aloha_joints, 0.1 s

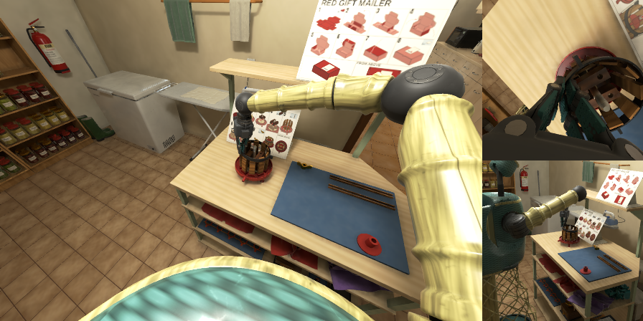R joints 110 1 64 82 119 66 40, 724 244 183, -4 8 -100, 51 -86 -9, 7. Torso joints 710. Base. Camera 128 28 712, 68 24 -70, 34 -94 0
[1.920, 0.013, 1.120, 1.438, 2.074, 1.148, 0.700, 0.06, 0.710, 0.000, 0.000, 0.000]

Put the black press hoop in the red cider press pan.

[1.921, 0.013, 1.120, 1.438, 2.074, 1.150, 0.701, 0.00, 0.710, 0.000, 0.000, 0.000]
